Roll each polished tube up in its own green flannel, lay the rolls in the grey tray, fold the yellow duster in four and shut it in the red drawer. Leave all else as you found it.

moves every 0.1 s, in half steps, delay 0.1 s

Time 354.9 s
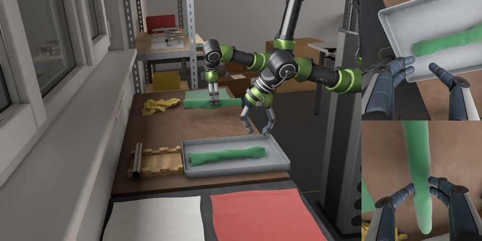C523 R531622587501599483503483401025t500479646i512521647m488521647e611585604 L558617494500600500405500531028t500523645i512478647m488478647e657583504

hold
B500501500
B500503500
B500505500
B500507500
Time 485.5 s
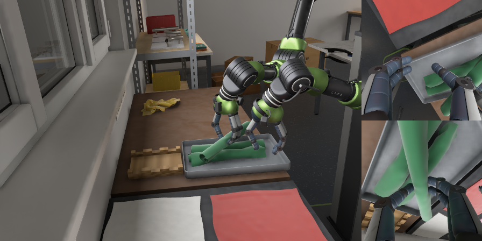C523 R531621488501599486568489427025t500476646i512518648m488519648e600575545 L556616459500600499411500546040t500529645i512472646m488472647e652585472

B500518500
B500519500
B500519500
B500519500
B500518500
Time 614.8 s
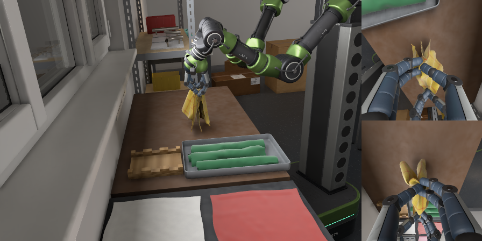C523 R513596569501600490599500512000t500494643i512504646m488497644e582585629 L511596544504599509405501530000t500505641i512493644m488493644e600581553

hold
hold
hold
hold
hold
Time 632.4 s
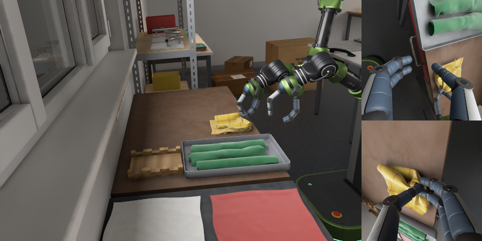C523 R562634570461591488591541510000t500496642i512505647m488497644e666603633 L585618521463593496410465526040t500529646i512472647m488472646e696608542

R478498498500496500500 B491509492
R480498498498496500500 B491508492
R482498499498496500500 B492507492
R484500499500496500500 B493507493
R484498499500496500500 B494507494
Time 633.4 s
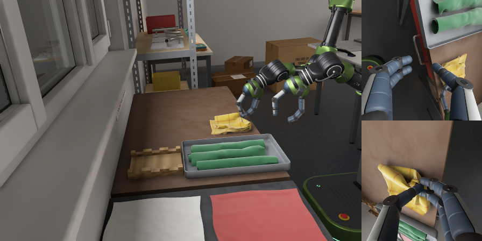C523 R562634570461591488591540509000t500496642i512505647m488497644e670601627 L589618521463593498411465531040t500529646i512472647m488472646e701608536

R494500500500498500500 B497503497
R496498502500498500500 B498503498
R496500502 B498502498
R498498500
hold
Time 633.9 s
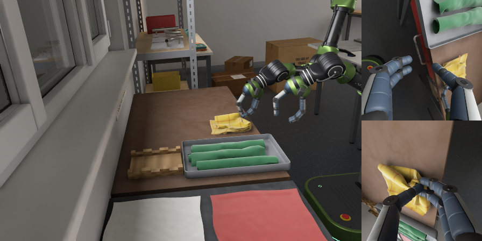C523 R561634570461591488591541510000t500496642i512505647m488497644e671601626 L590618521463593499412465531040t500529646i512472647m488472646e702608535

hold
hold
hold
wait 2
R498498502 B499500500
R494498502 B496500500
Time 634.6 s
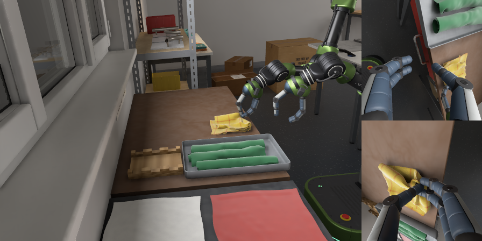C523 R561634570461591488591541510000t500496642i512505647m488497644e671601626 L590618521463593498412465531040t500529646i512472647m488472646e702608535

R488498502 B494500500
R484498501 B492500500
R478498501 B490500501
R472500503 B488500501
R468498503 B487500501
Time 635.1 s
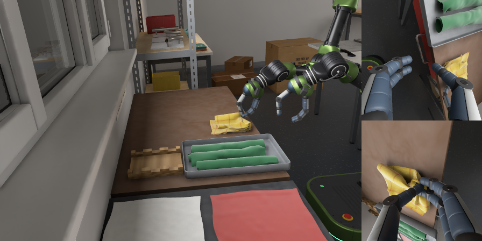C523 R562634570461591488591541510000t500496642i512505647m488497644e672600625 L594618521463593498412465531040t500529646i512472647m488472646e707608535

R464498503 B485500500
R462498503 B484500501
R460498503 B484500501
R458496502 B484500501
R456498502500502500500 B484499500
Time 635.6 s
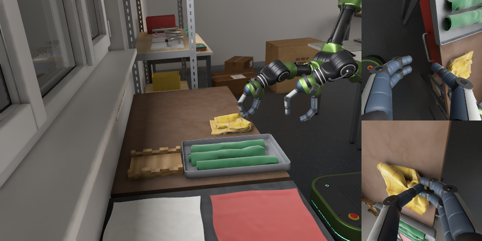C523 R563634570461591488591541510000t500496642i512505647m488497644e675597623 L602618521463593498412465531040t500529646i512472647m488472646e715608536

R458498502 B484499501
R460498502 B485500501
R464498503 B486500501
R466496501 B488500500
R470498501 B489500500
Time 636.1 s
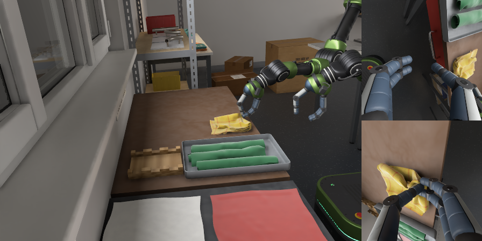C523 R562634570461591488591540510000t500496642i512505647m488497644e675592621 L610618521463593498411465531040t500529646i512472647m488472646e723608536

R474498503 B491500500
R480500501t500521487 B493500501
R486498501 B496500501
hold
hold
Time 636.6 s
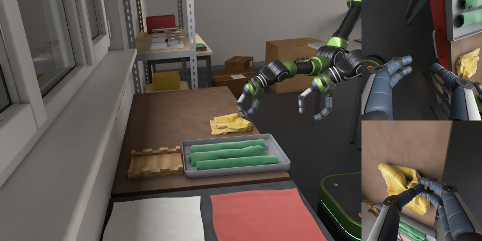C523 R562634570461591488591541510000t500497642i512505647m488497644e675590620 L614618521463593498411465531040t500529646i512472647m488472646e726608536

hold
hold
hold
hold
hold
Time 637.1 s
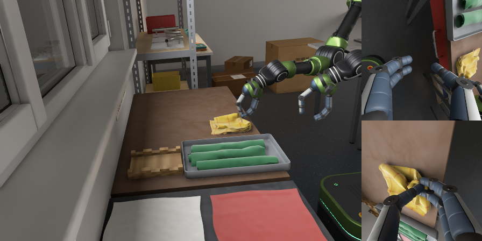C523 R561634570461591488591540510000t500497641i512505647m488497644e675590620 L614618521463593498411465531040t500529646i512472647m488472646e726608536

hold
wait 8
L500502500502500502500
L498508500504502506500
L494516498507504512500
L492524498511506516500
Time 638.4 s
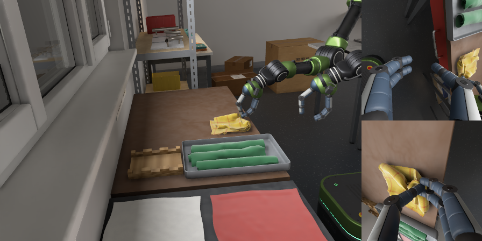C523 R561634570461591488591540510000t500498641i512505647m488497644e675590620 L613618521462592499412464531040t500529646i512472647m488472646e727608536

L488534497515508523500
L484542495517510525500
L482546493519510529500
L480546493521510529500
L482548493521510531500
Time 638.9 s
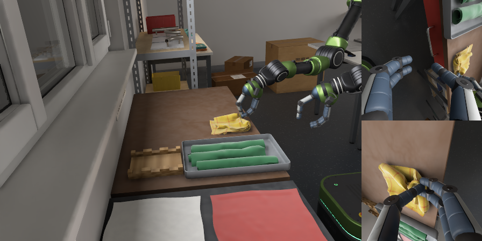C523 R561634570461591488591540510000t500498641i512505647m488497644e675590620 L610626520449585512421448531040t500529646i512472647m488472646e732608538

L480548493521510531500
L478550493521510531500
L476550493521508533500
L470554493519506533500
L466558495517502535500
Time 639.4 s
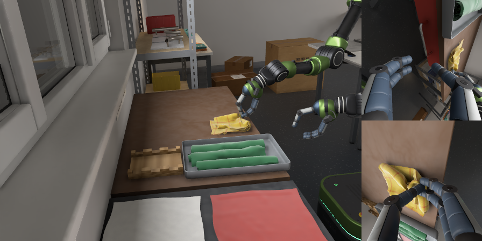C523 R561634570461591488591540510000t500498641i512505647m488497644e675590620 L605635519434570527435429528040t500529646i512472647m488472646e730608538

L462560496515498535500
L458564496515496535500
L454566496515494535500
L454566496515494535500
L456560496513494533500
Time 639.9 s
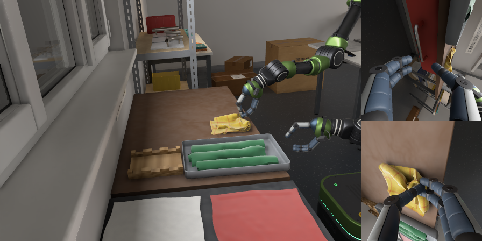C523 R561634570461591488591541510000t500498641i512505647m488497644e675590620 L597647519420550533454414519040t500529646i512472647m488472646e722608533

L462552496511494528500
L470540497507494522500
L480528497505496516500
L488516499
hold
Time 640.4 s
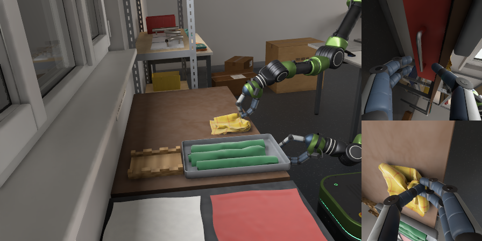C523 R561634570461591488591540510000t500498641i512505647m488497644e675590620 L590656518412534533468406512040t500529646i512472647m488472646e709606528

hold
hold
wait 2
L498500502t500499500i500501500
L494500504t500491498i500506499m500506499
L488504507t500497500i500503500m500503500
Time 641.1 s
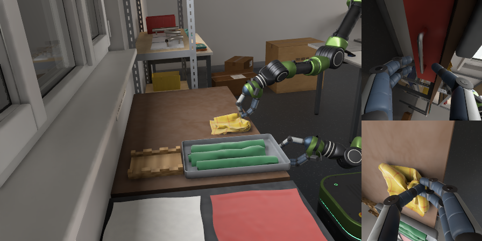C523 R561634570461591488591540510000t500498641i512505647m488497644e675590620 L589657518412533533469406512039t500529646i512472647m488472646e708606527

L482506511t500492498i500506499m500506499
L475508515t500483494i500514496m500514496
L469512517t500498500i500502500m500502500
L465512517t500505502i500497501m500498501
L465514517
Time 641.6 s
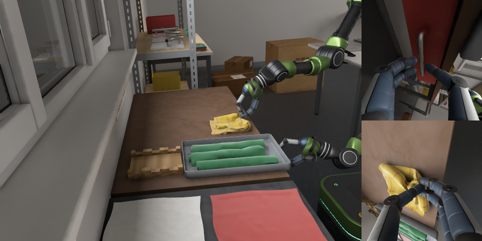C523 R561634570461591488591540510000t500498641i512505647m488497644e675590620 L584659520412533534469405512021t500518644i512481645m488481645e701604525

L467512517500500500500
L471510515
L478506511
L484504509
hold
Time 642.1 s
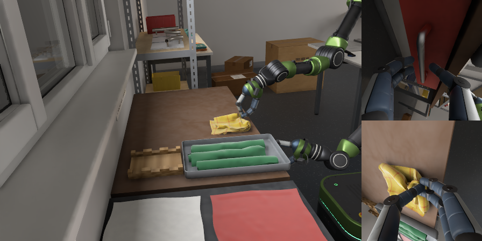C523 R561634570461591488591540510000t500498641i512505647m488497644e675590620 L578661523412532534470405511029t500524645i512477646m488478646e691600523

hold
hold
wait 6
L502496502t500496500i500504500m500504500
hold
Lt500496500
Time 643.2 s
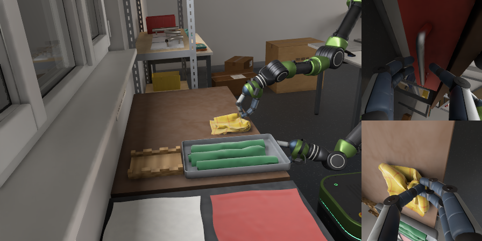C523 R561634570461591488591540510000t500498641i512505647m488497644e675590620 L577661523412533534469405512026t500522645i512478646m488479646e690599523

Lt500496500i500504500m500504500
Lt500496500i500504500m500504500
Lt500496500i500504500
Lt500496500i500504500m500504500
Lt500496500i500504500m500504500
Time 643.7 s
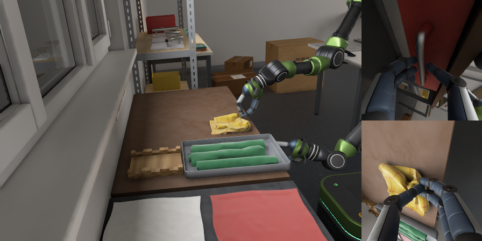C523 R561634570461591488591540510000t500498641i512505647m488497644e675590620 L577661523412533534469405512015t500516645i512484646m488484646e690599523

L502496500t500496500i500504500m500504500
Lt500496500i500504500m500504500
Lt500496500i500504500m500504500
Lt500501500i500504500m500499500
Lt500501500i500504500m500499500
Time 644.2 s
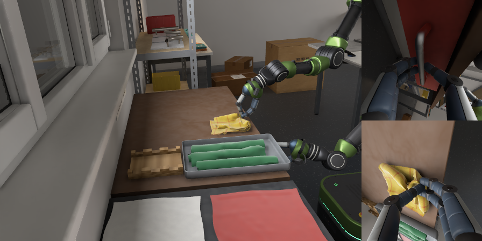C523 R561634570461591488591540510000t500498641i512505647m488497644e675590620 L577661523412533534469405512006t500512646i512489646m488488647e690599523

Li500504500
Li500505500
Lt500495498i500503499m500503499
Lt500487494i500508496m500509496
Lm500509496
Lt500488495i500509496m500509497
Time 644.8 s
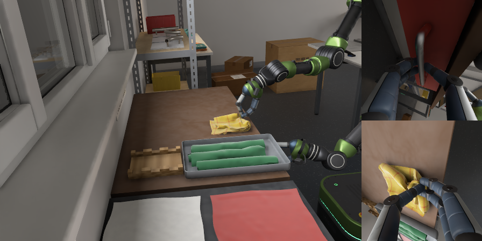C523 R561634570461591488591540510000t500498641i512505647m488497644e675590620 L577661523412533534469406512001t500510644i512494646m488489646e690599523

Lt500487494i500510495m500511496
Lt500485493i500511495m500513495
Lt500484492i500512494m500515493
Lt500486492i500511494m500513494
Lt500487492
